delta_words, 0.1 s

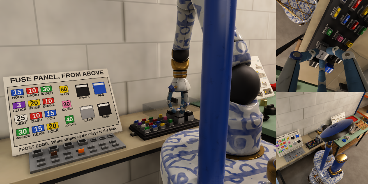R 178 296 911, 0 100 0, -47 0 88, 25, tips 0 -17 145, 19 11 147, -20 11 146. Base. Camera 376, -1 22 97, 100 3 0

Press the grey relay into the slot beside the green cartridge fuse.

R down 2 close 16t500517491i470487482m529487482 B500500500
